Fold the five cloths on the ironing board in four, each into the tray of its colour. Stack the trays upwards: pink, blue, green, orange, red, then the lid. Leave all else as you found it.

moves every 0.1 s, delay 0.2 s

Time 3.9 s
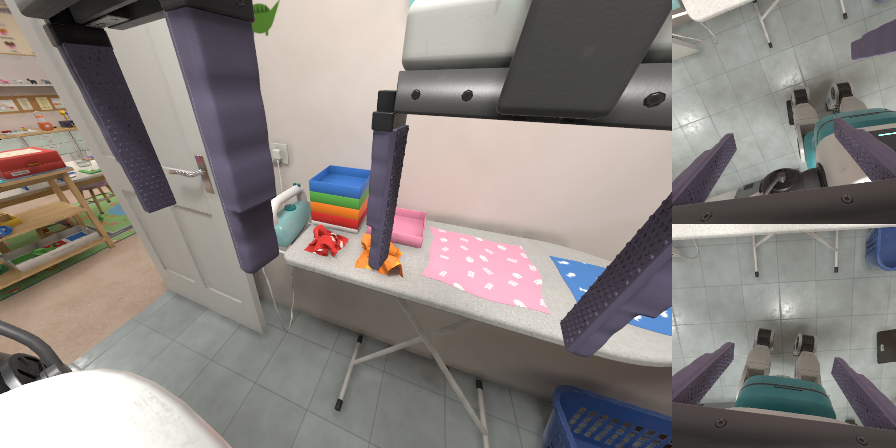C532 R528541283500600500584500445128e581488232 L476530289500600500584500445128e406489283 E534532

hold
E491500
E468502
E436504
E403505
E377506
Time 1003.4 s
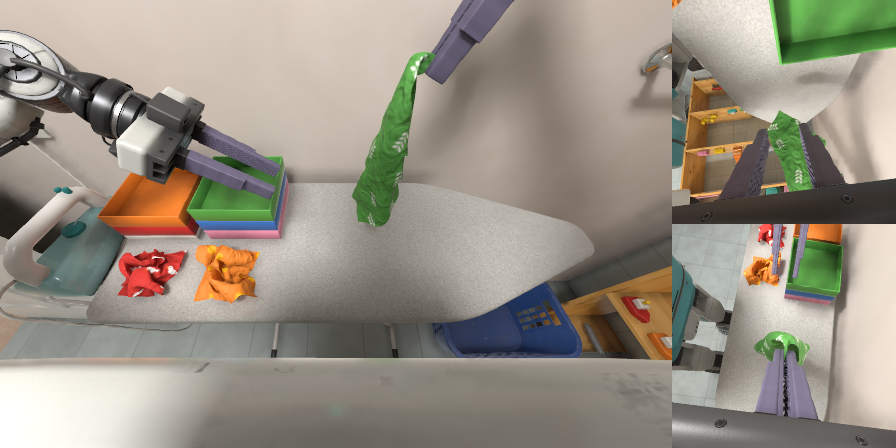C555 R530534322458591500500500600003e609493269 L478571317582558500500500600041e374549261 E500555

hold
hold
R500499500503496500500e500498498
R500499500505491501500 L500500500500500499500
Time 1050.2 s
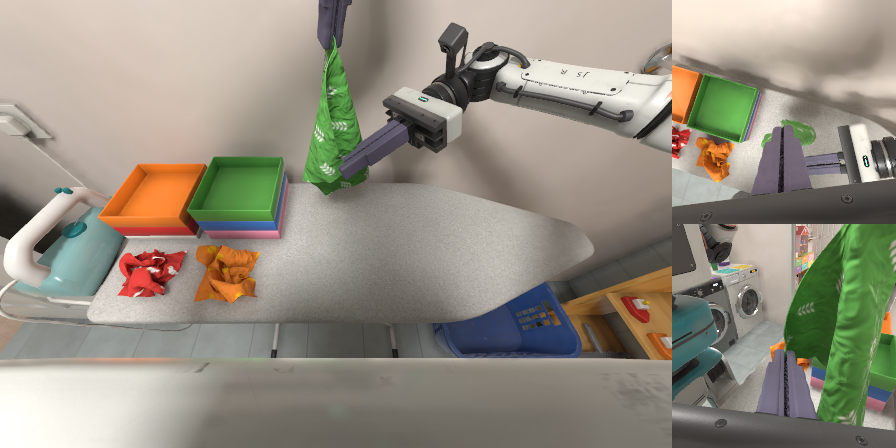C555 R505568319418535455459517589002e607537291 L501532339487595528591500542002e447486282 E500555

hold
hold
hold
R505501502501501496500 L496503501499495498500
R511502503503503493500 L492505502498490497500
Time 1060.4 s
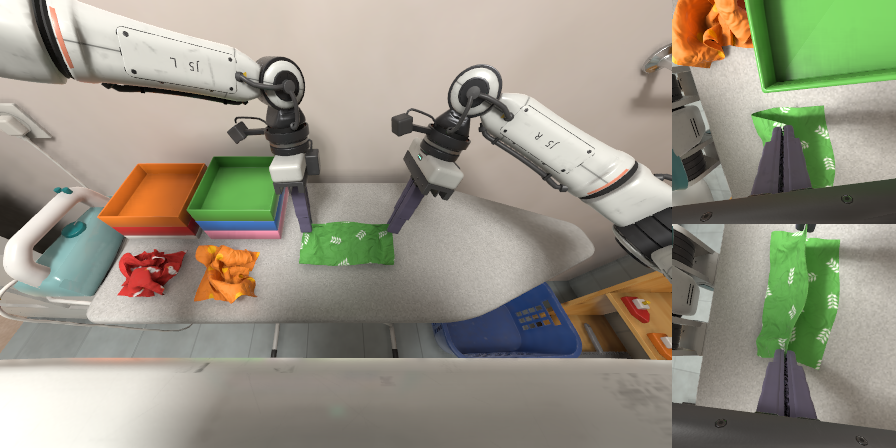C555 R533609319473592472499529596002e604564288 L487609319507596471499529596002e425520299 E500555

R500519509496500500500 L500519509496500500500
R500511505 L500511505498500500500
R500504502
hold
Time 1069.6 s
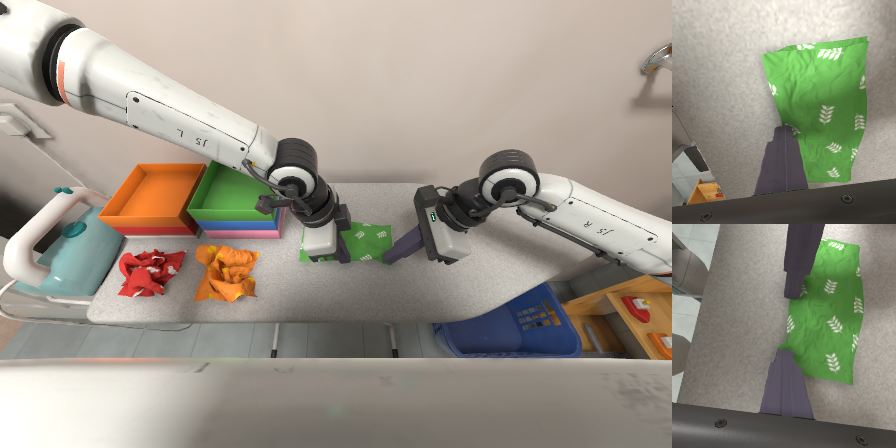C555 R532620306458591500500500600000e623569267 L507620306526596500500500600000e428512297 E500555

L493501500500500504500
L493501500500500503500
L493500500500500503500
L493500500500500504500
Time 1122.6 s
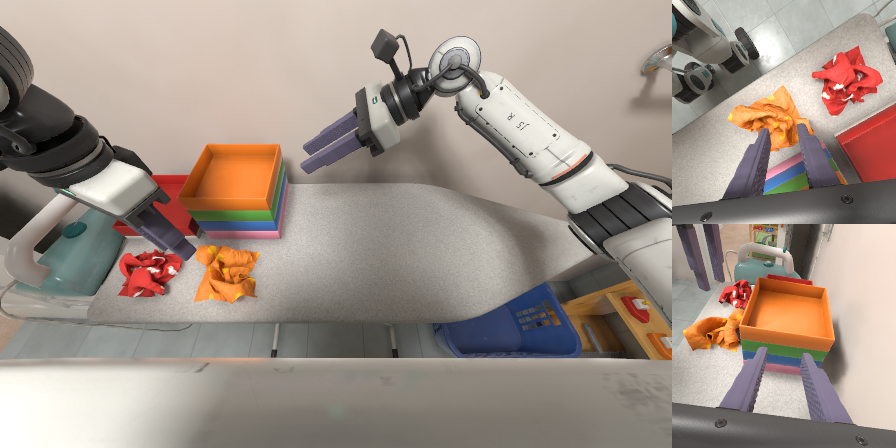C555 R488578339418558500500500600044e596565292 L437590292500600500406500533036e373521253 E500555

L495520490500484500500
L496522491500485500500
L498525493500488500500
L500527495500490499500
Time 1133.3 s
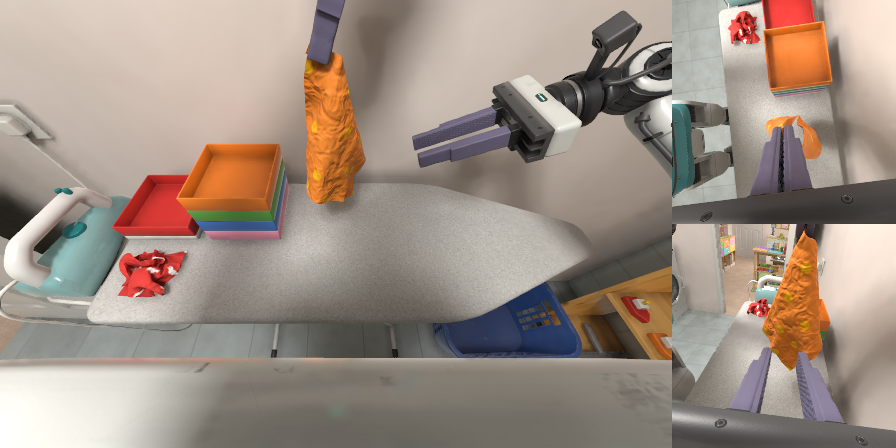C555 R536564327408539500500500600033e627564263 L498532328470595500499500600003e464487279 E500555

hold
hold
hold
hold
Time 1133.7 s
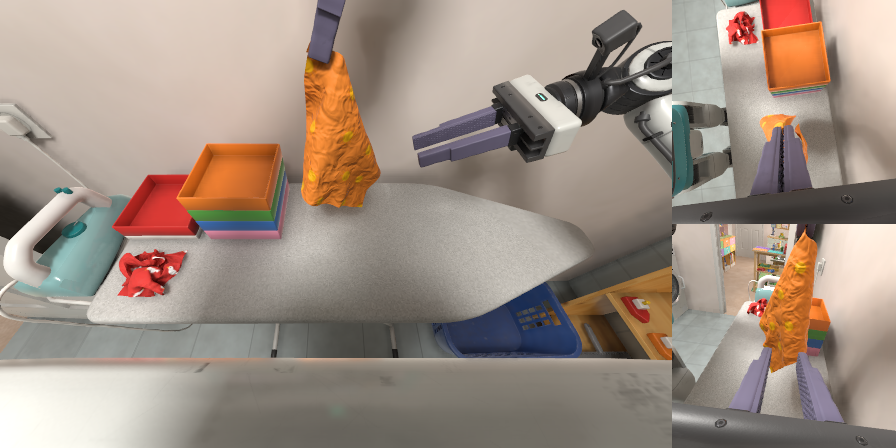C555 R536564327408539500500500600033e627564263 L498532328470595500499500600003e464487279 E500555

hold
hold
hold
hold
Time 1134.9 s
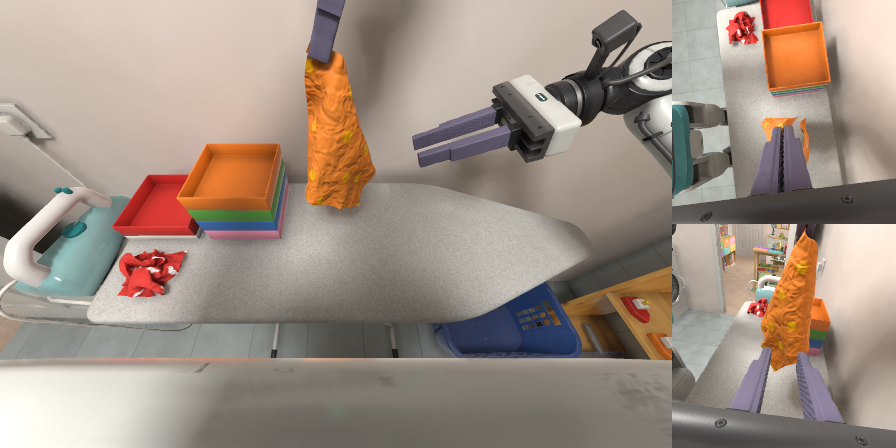C555 R536564327408539500500500600033e627564263 L498532328470595500499500600003e464487279 E500555

hold
hold
hold
hold
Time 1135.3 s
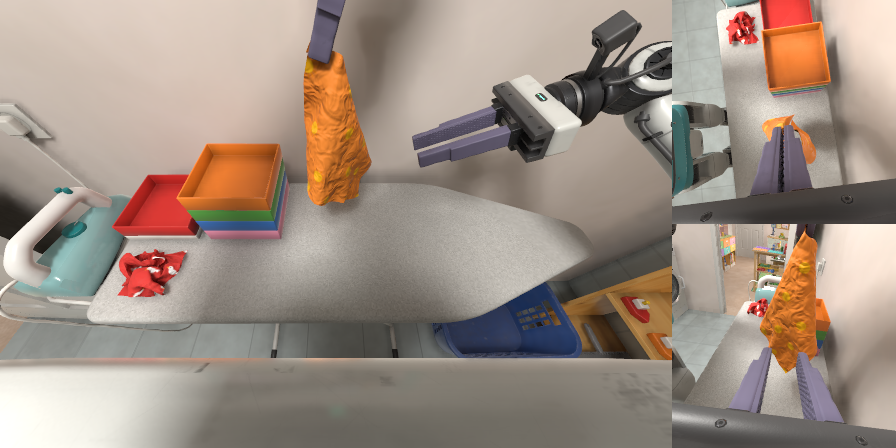C555 R536564327408539500500500600033e627564263 L498532328470595500499500600003e464487279 E500555

hold
hold
hold
hold
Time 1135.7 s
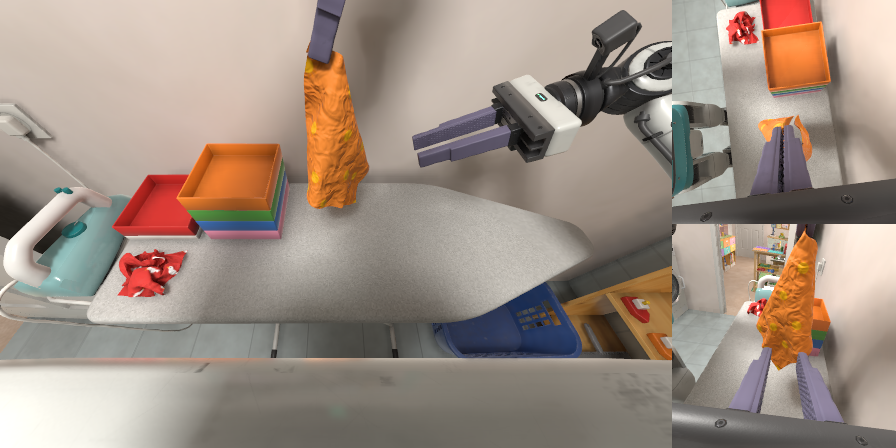C555 R536564327408539500500500600033e627564263 L498532328470595500499500600003e464487279 E500555

hold
hold
hold
hold
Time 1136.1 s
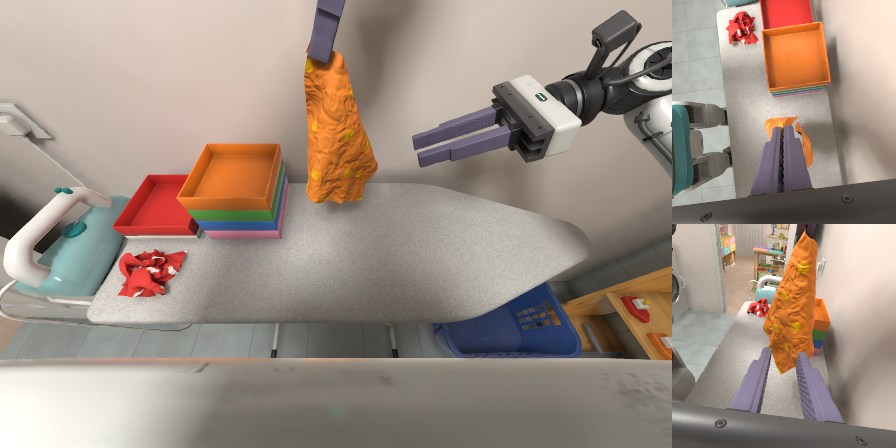C555 R536564327408539500500500600033e627564263 L498532328470595500499500600003e464487279 E500555

hold
hold
hold
hold
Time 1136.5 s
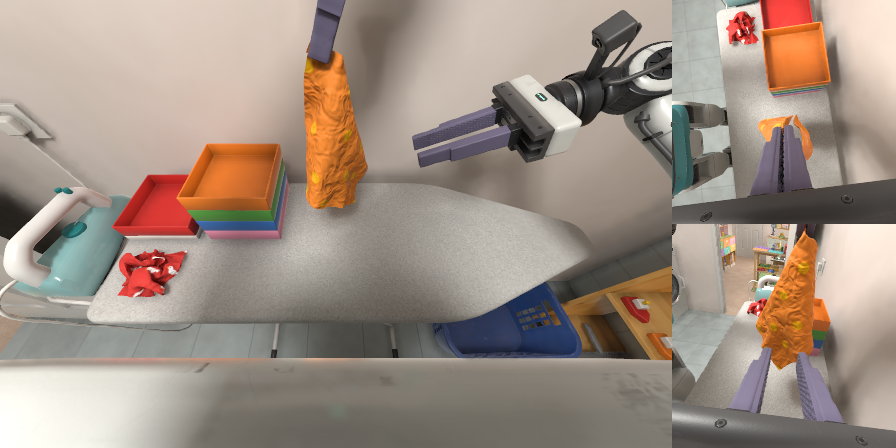C555 R536564327408539500500500600033e627564263 L498532328470595500499500600003e464487279 E500555

hold
hold
hold
hold
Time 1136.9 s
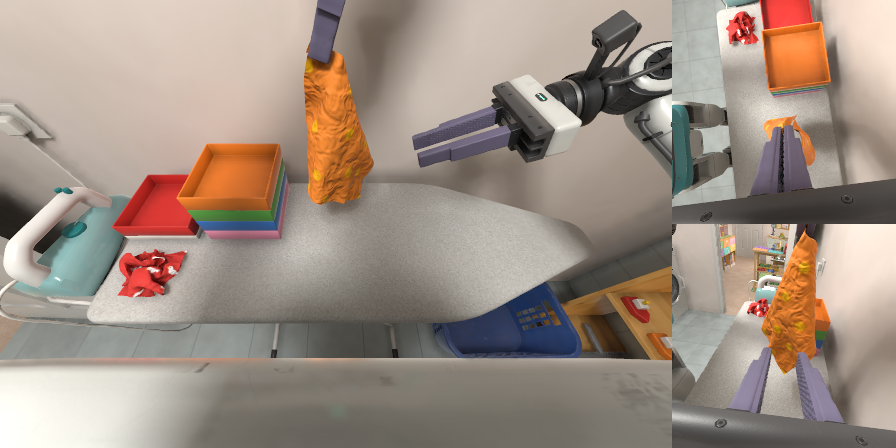C555 R536564327408539500500500600033e627564263 L498532328470595500499500600003e464487279 E500555

hold
hold
hold
hold
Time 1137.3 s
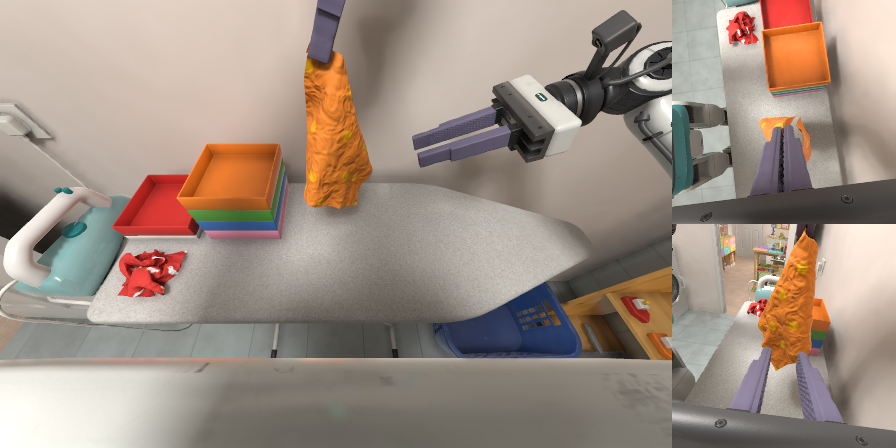C555 R536564327408539500500500600033e627564263 L498532328470595500499500600003e464487279 E500555

hold
hold
hold
hold
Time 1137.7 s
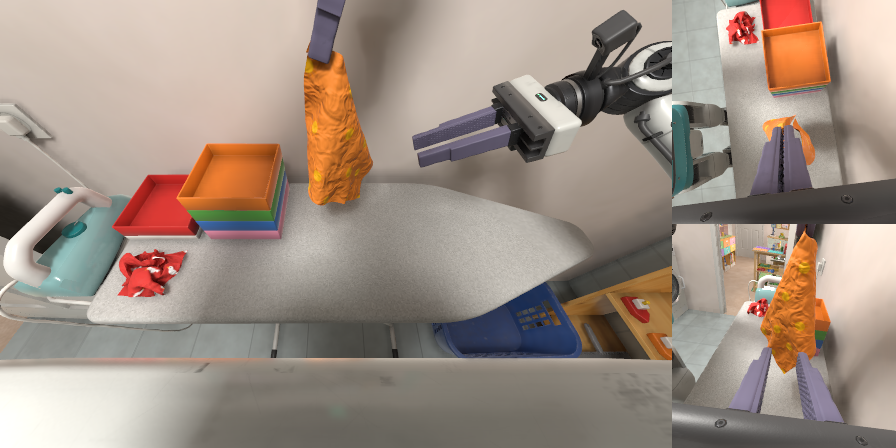C555 R536564327408539500500500600033e627564263 L498532328470595500499500600003e464487279 E500555

hold
hold
hold
hold
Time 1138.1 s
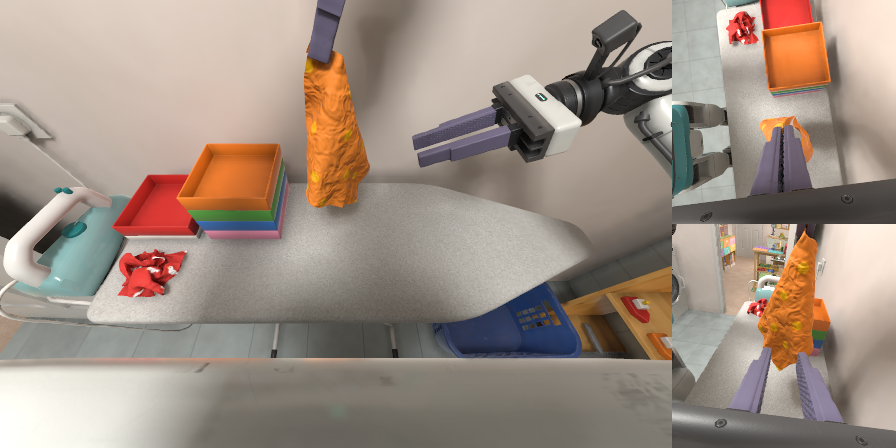C555 R536564327408539500500500600033e627564263 L498532328470595500499500600003e464487279 E500555

hold
hold
hold
hold
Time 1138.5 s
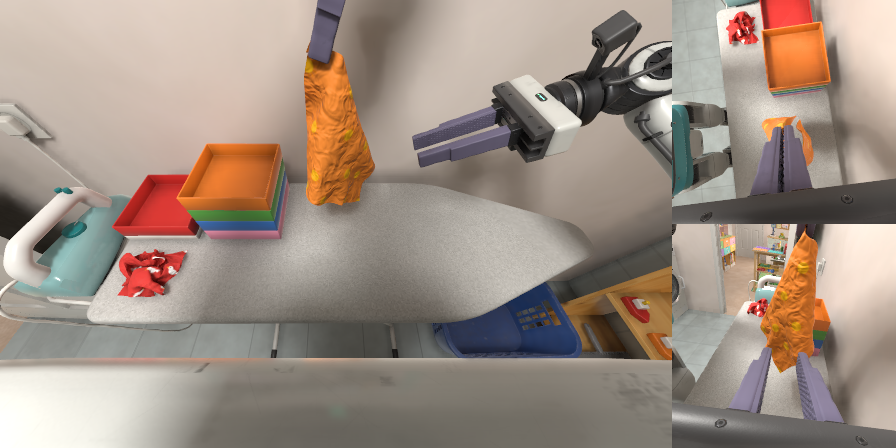C555 R536564327408539500500500600033e627564263 L498532328470595500499500600003e464487279 E500555

hold
hold
hold
hold
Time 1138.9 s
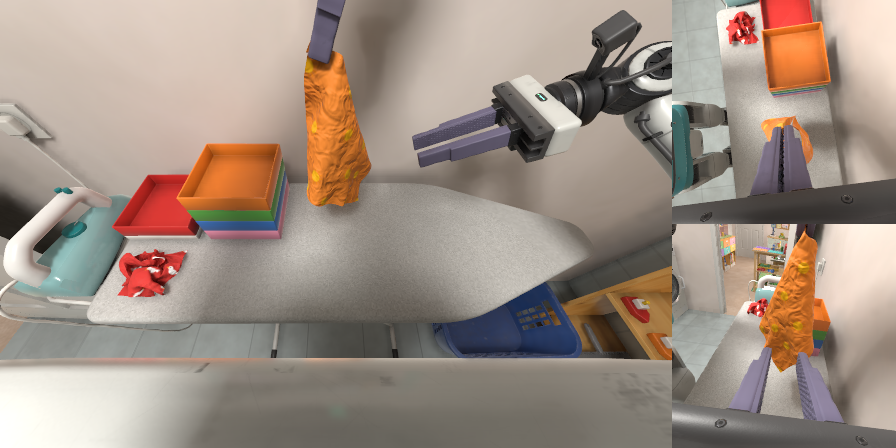C555 R536564327408539500500500600033e627564263 L498532328470595500499500600003e464487279 E500555

hold
hold
hold
hold
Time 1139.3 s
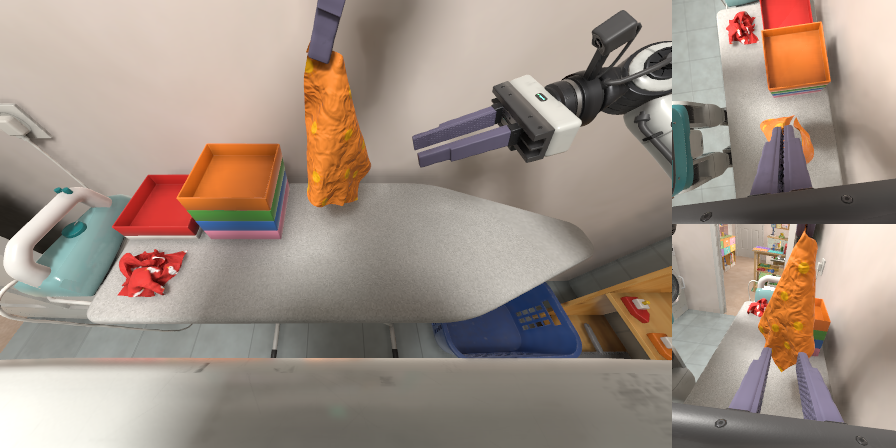C555 R536564327408539500500500600033e627564263 L498532328470595500499500600003e464487279 E500555

hold
hold
hold
hold
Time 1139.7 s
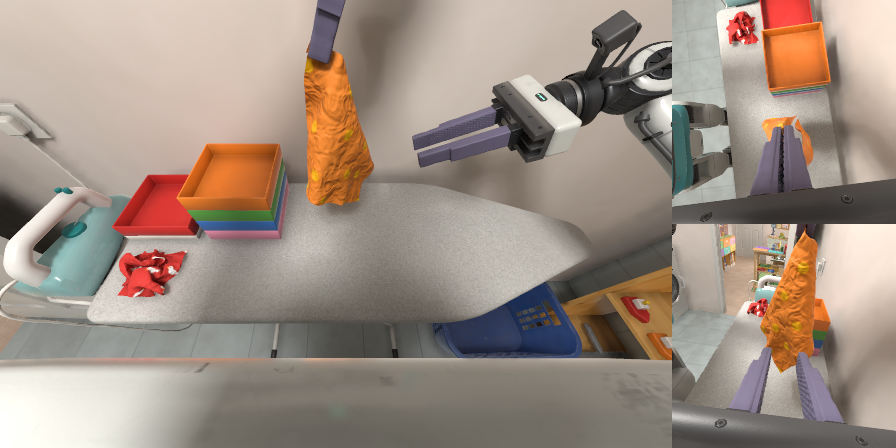C555 R536564327408539500500500600033e627564263 L498532328470595500499500600003e464487279 E500555

hold
hold
hold
L500499501500504500500
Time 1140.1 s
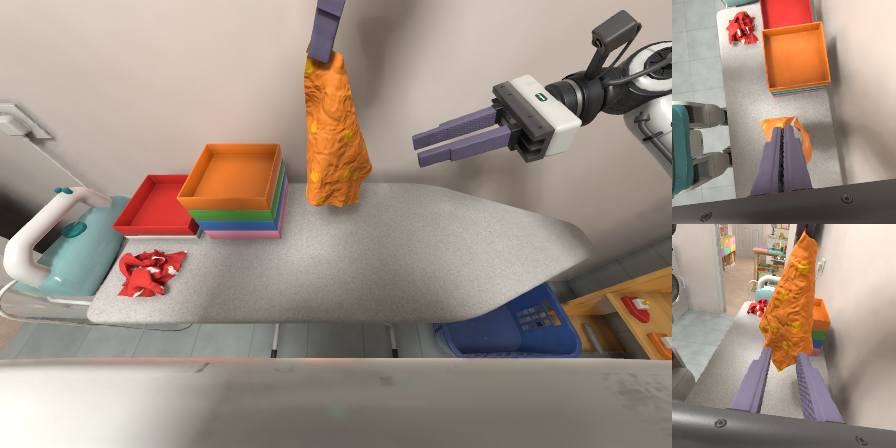C555 R536564327408539500500500600033e627564263 L498532328470595500499500600003e464487279 E500555

L500499502500507501500
L499500502500508501500
L500500501500509500500
L500500501500510500500
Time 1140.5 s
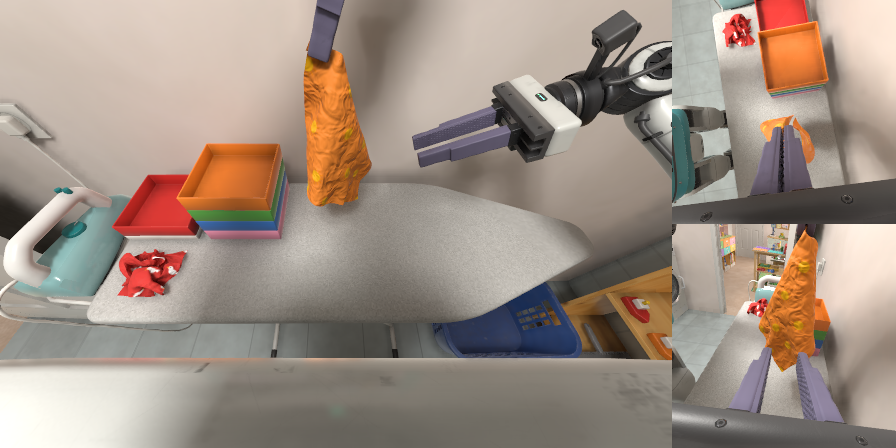C555 R536564327408539500500500600033e627564263 L498532328469595502505500600003e464486279 E500555

L500500501500510500500
L500500502500510500500
L500499502500510500500
L500499502500510500500
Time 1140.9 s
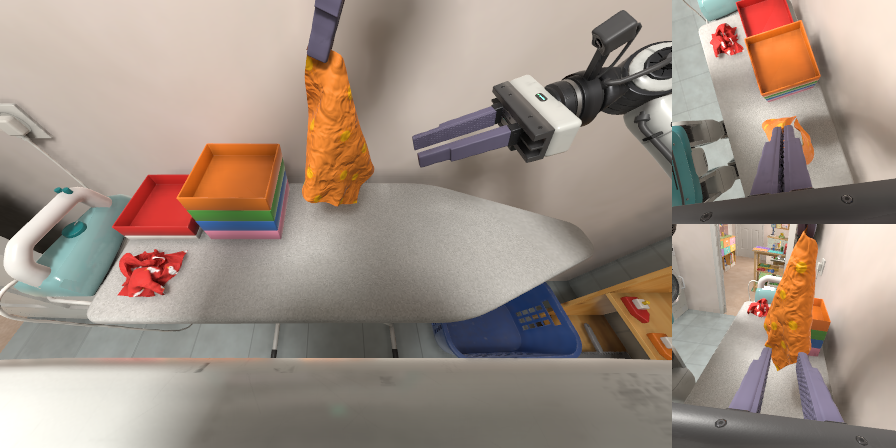C555 R536564327408539500500500600033e627564263 L498532329470595507522500598003e461485278 E500555

L500500502500511500500
L500500502500511501500
L500500501500511501500
L500500501500512500500
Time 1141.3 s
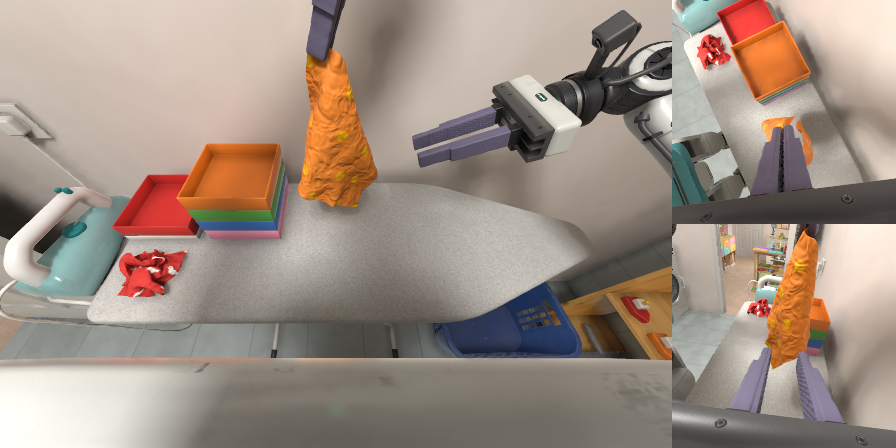C555 R536564327408539500500500600033e627564263 L498532330471595511535500594003e459484278 E500555

L500500502500512500500
L499500502500512500500
L500500502501512500500
L500499501501512500500
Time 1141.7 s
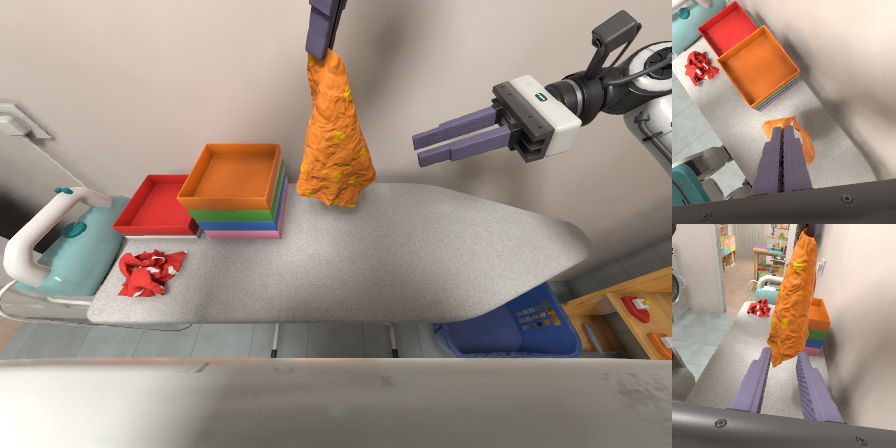C555 R536564327408539500500500600033e627564263 L497532331473595517553500585003e455482278 E500555

L500499501500512501500
L500500502500512501500e492496497
L500501501500513500500
L499500501501513500500
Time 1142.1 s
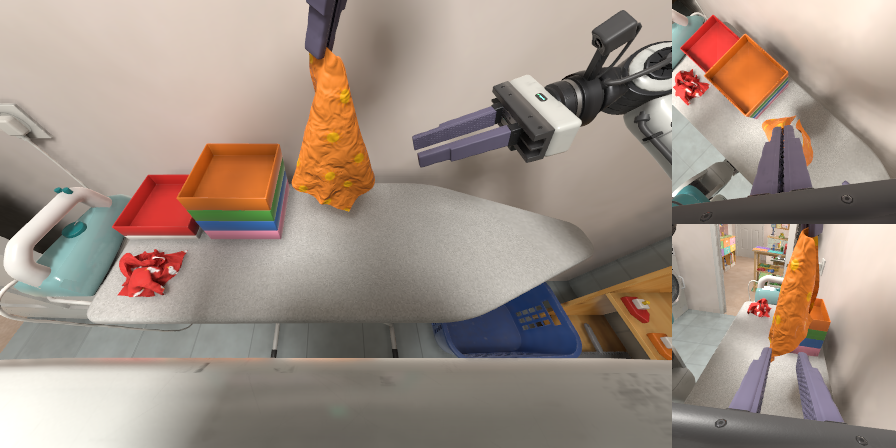C555 R536564327408539500500500600033e627564263 L497531331475594522566500575003e451481277 E500555

L499500501501512500500
L500500501500512501500
L500500502500513501500
L500500502501513500500
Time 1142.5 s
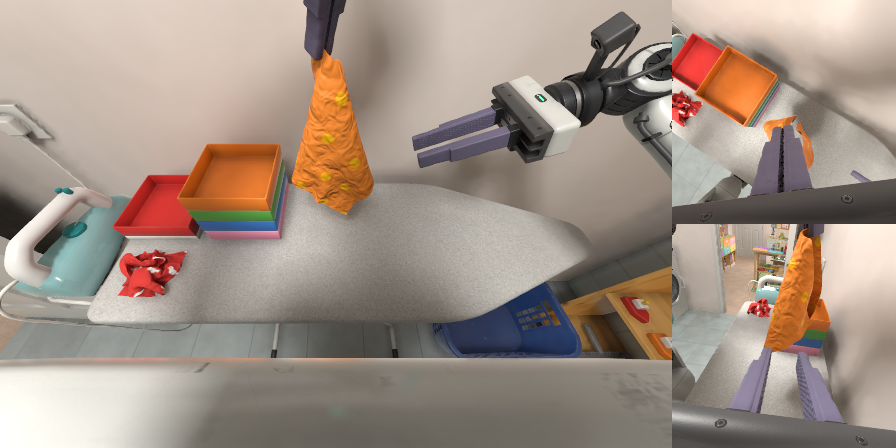C555 R536564327408539500500500600033e627564263 L497532332480594528581500559003e446480277 E500555

L499500501501512500500
L499500500500512500500
L500500501500512500500
L500500502500512500500
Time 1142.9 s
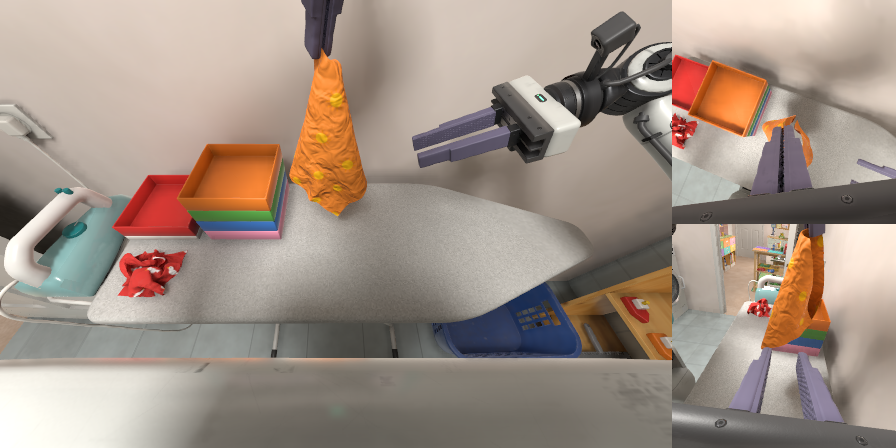C555 R536564327408539500500500600033e627564263 L497532332485594532590500543003e441481277 E500555

L500500501501512500500
L500499501501512500500
L500499501500512500500
L500500501500512500500e491501499
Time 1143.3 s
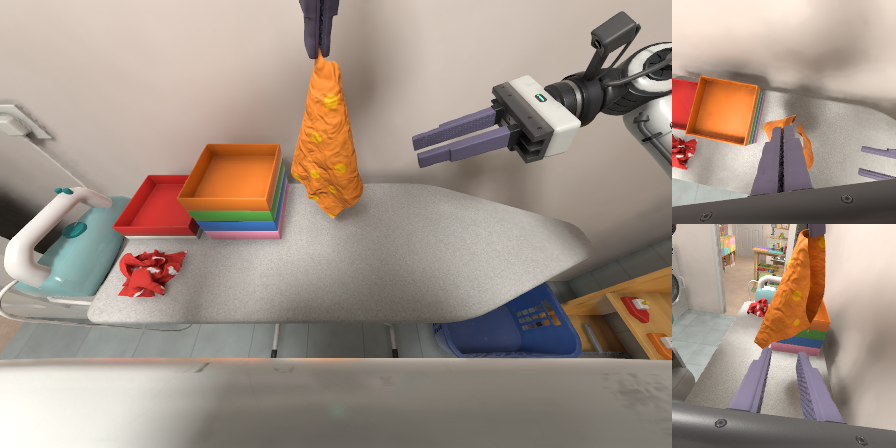C555 R536564327408539500500500600033e627564263 L497532333490593535596500528003e436481277 E500555

L500501501500512500500
L500500500500511500500
L500500501500511500500
L500500501501511500500
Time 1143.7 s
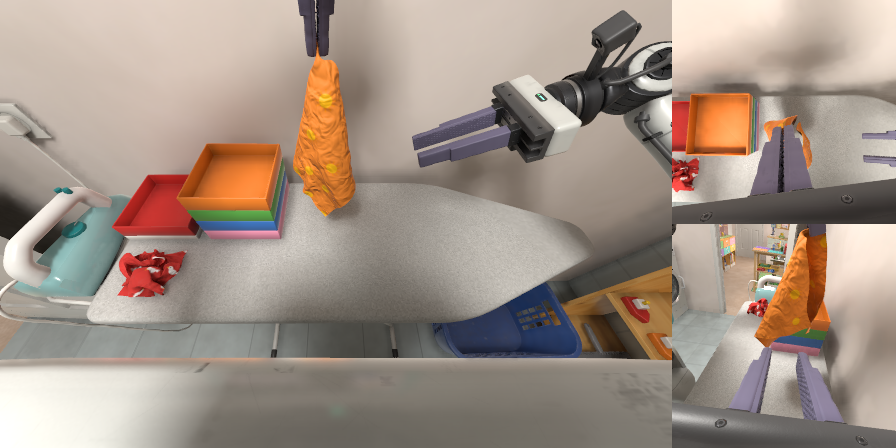C555 R536564327408539500500500600033e627564263 L497531333497593536600500508003e432482277 E500555

L499500501501510500500
L499500501500510500500
L500500501500510500500
L500500501500509500500
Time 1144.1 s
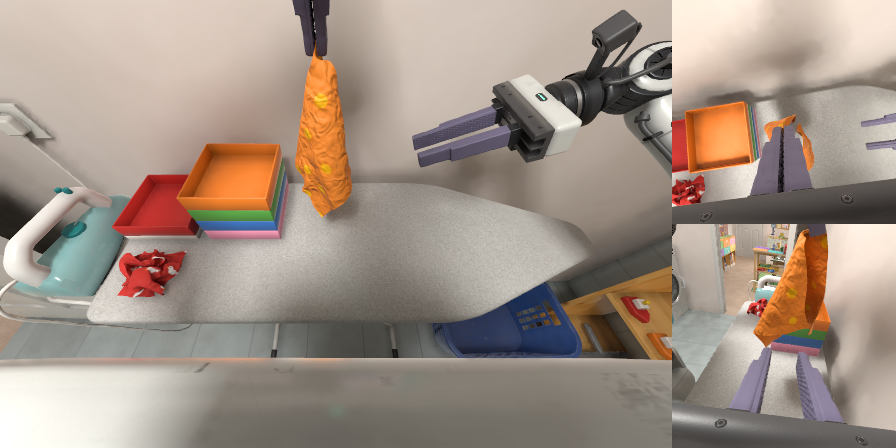C555 R536564327408539500500500600033e627564263 L497531333502593537600500494003e428484278 E500555

L500500501500509500500
L500500500500509500500
L500500500500508500500
hold
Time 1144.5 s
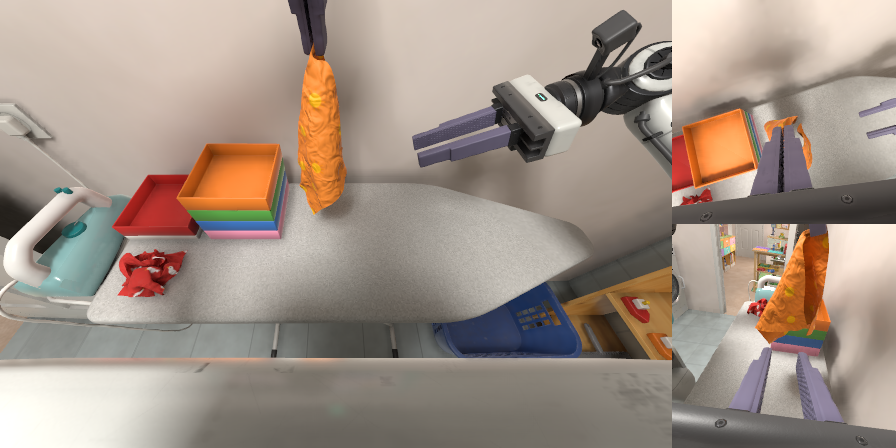C555 R536564327408539500500500600033e627564263 L497531334508593536598500478003e425486279 E500555

hold
hold
hold
hold
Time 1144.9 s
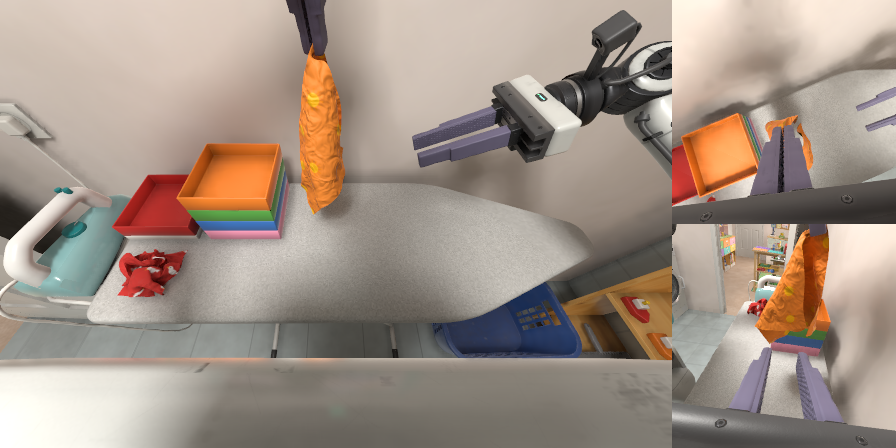C555 R536564327408539500500500600033e627564263 L497531334509593536597500475003e424486279 E500555

hold
hold
hold
hold
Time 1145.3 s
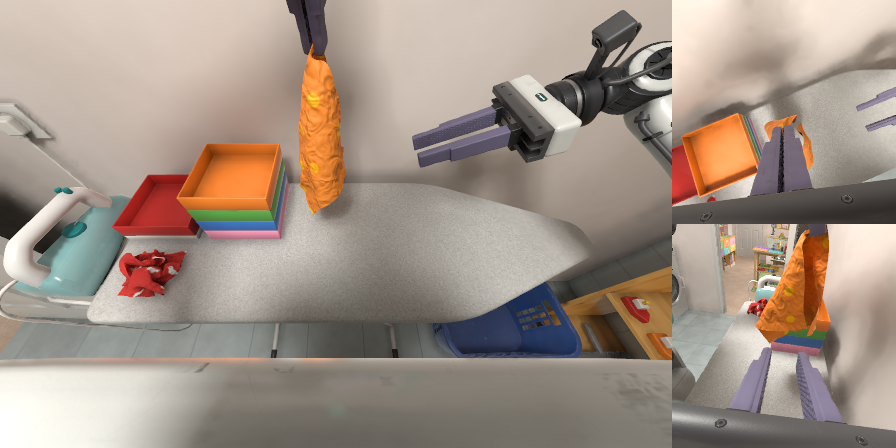C555 R536564327408539500500500600033e627564263 L497531334509593536597500475003e424486279 E500555

hold
hold
hold
hold
